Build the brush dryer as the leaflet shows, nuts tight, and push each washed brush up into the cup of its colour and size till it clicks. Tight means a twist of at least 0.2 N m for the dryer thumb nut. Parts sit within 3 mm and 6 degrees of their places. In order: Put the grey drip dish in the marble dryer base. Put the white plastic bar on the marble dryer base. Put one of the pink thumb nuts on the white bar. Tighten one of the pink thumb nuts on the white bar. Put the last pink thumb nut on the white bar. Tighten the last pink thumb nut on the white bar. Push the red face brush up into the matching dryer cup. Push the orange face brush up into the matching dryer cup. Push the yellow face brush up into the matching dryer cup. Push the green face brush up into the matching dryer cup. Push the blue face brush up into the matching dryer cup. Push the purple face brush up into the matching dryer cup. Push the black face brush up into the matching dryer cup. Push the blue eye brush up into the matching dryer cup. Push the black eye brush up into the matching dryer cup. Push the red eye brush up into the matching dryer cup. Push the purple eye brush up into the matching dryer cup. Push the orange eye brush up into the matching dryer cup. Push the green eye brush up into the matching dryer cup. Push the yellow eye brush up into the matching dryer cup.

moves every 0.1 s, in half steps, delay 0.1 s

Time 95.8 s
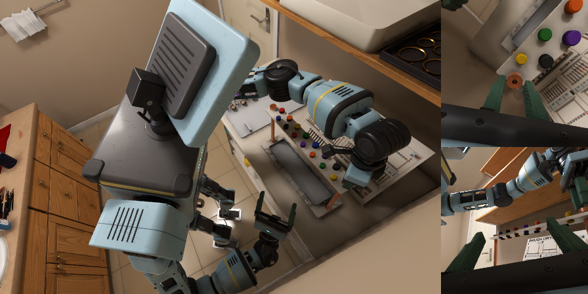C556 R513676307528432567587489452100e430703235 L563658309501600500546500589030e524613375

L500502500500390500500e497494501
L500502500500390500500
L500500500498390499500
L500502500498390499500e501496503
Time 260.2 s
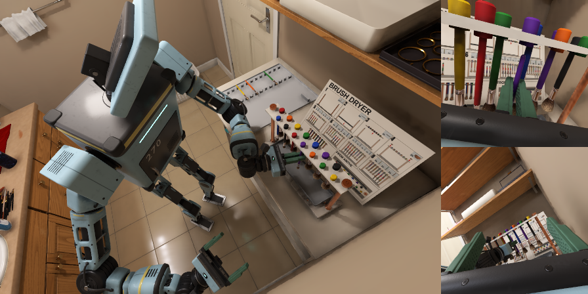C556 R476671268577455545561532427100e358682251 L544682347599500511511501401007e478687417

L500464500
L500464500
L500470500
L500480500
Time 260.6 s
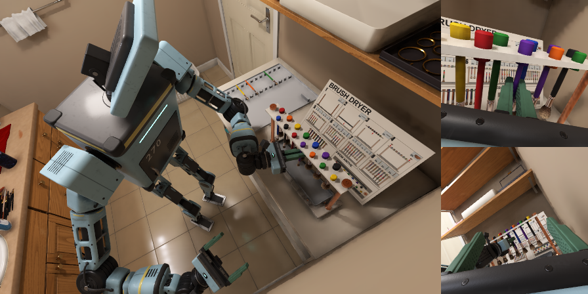C556 R476671268577455545561532427100e358682251 L544675348599500511511501401007e479685417

L500490500
hold
hold
L500498500
L500502500
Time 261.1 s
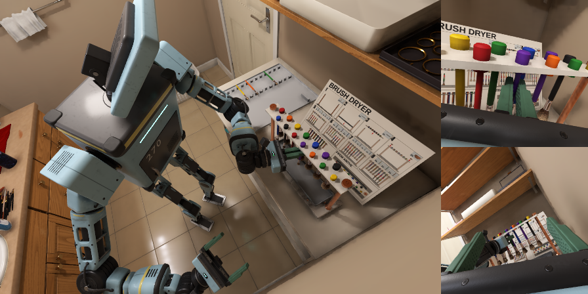C556 R476671268577455545561532427100e358682251 L544673348599500511511501401007e480685417

L496502501
L496502501501500498500
hold
hold
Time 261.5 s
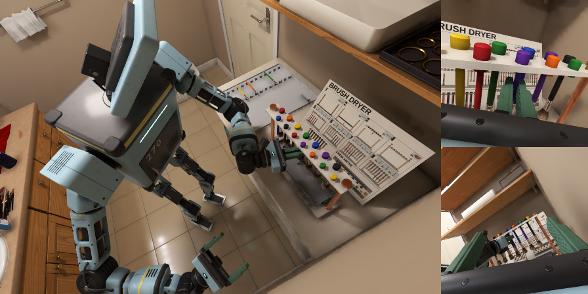C556 R476671268577455545561532427100e358682251 L543673348599500511511501401007e480685417

L496502501500500500514
L496502501500500500511
hold
hold
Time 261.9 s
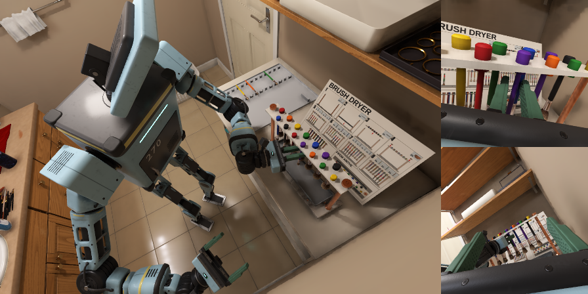C556 R476671268577455545561532427100e358682251 L543673348599499511511501401018e480685417

L496502499
L478502496
L456504495
L433510495497502503500e485516500
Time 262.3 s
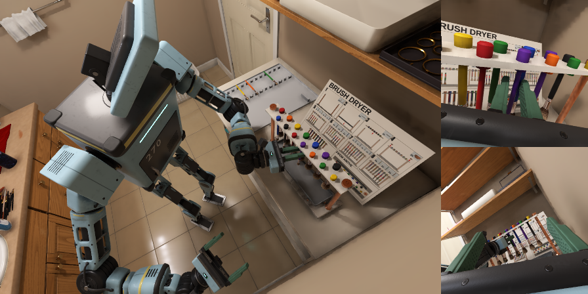C556 R476671268577455545561532427100e358682251 L541674347599499511511501401018e479686417

L423518501492504508500
L439528521481506516500
L460542541468510527500
L471562565454510542500
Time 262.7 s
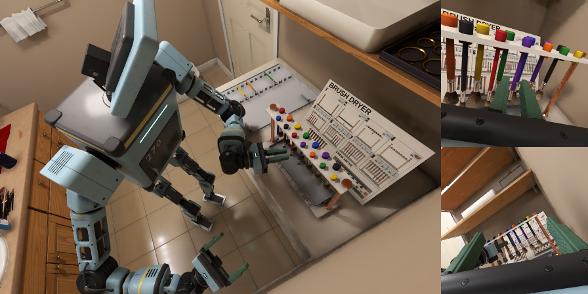C556 R476671268577455545561532427100e358682251 L527678349599507508508494400018e475690420

L468574583445510552500
L461576593443504560500
L460572597447500563500
L461566601453494562500
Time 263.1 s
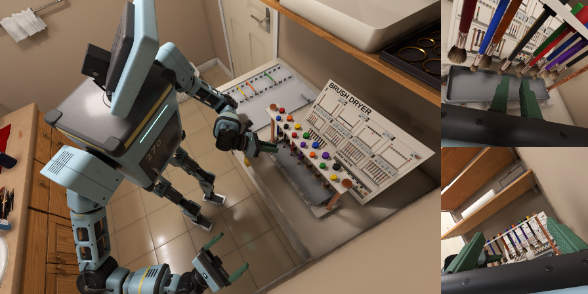C556 R476671268577455545561532427100e358682251 L520692366590543492510461409018e465698441

L460560605459488562500
L461552610465482561500
L466544613472476561500
L471530619477472556500
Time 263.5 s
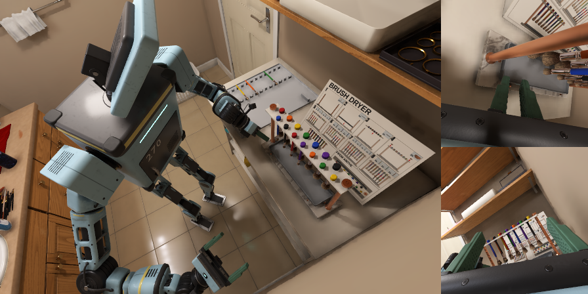C556 R476671268577455545561532427100e358682251 L512705388563575479540446426018e452696466

L475518622483470549500
L478510623486468544500
L482504624490466539500e451470551
L484500626493462535500e451478537
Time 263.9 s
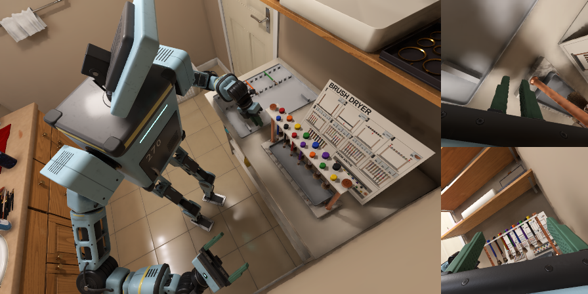C556 R476671268577455545561532427100e358682251 L507710415536591478573458446018e442687483

L484500626496460532500e456482528
L484500626499458529500e461474529
L485498628501456527500e466462537
L485496628504456524500e470448544
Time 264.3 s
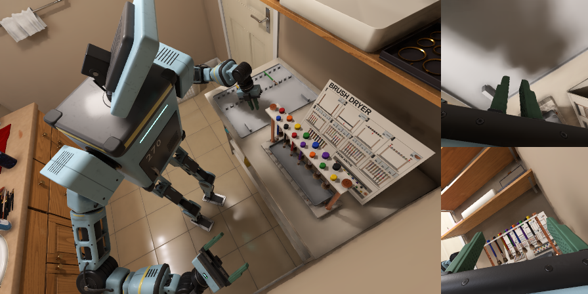C556 R476671268577455545561532427100e358682251 L503710442519596482593476472018e431682491

L485496630507456522500e471438546
L485496628508456519500e474446537
L486492626508454517500e476454529
L486494625509454515500e479460524
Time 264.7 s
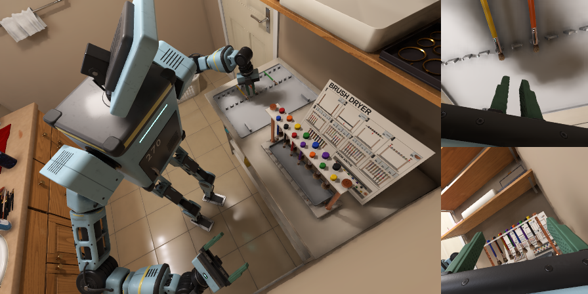C556 R476670268577455545561532427100e358682251 L501708470509599490600492504018e425671500

L487494621510456511500
L488500602510462509500
L490510580509470506500
L495524550505482503500
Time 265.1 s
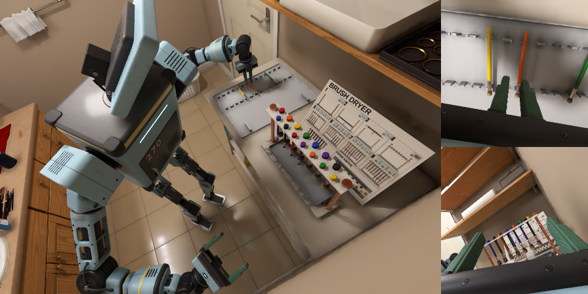C556 R476671268577455545561532427100e358682251 L499707494502600497594499535018e421665504

L498534522504492501500
L500526506
L499510502
hold
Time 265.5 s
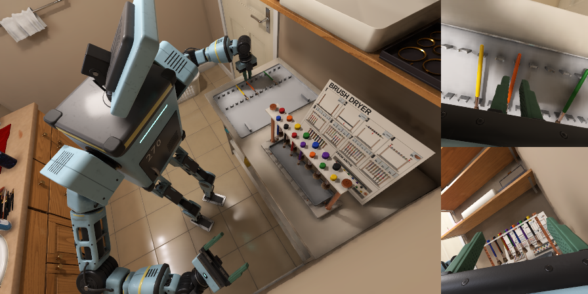C556 R476671268577455545561532427100e358682251 L498712501501600500590499543018e421666503

hold
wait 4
L501498498
hold
L500500500
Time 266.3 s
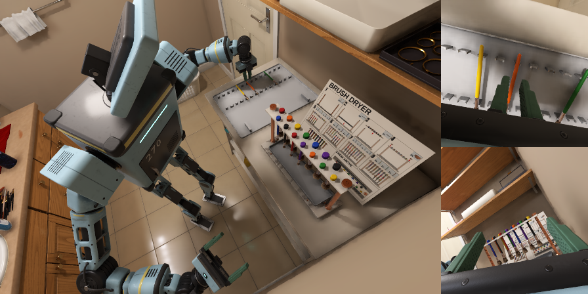C556 R476671268577455545561532427100e358682251 L498712501501600500590499543018e421666503

hold
L501508498500498500500
L504522493
L504534491
L504542493
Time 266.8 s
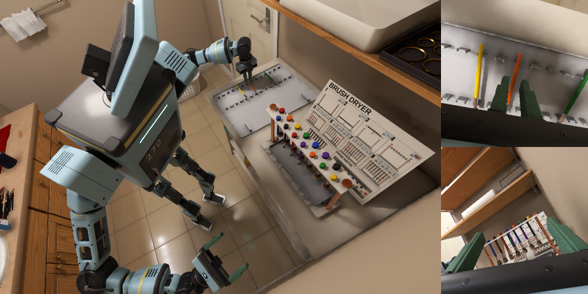C556 R476671268577455545561532427100e358682251 L498715501501600500590499544018e421666503

L503542495
L502536499
L500526500
hold
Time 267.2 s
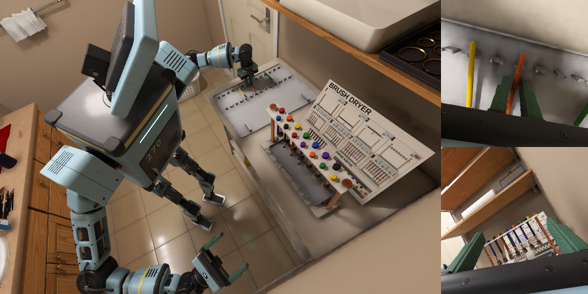C556 R476671268577455545561532427100e358682251 L499723500501600500590499544018e421669502

hold
L502500501500500500482
hold
hold
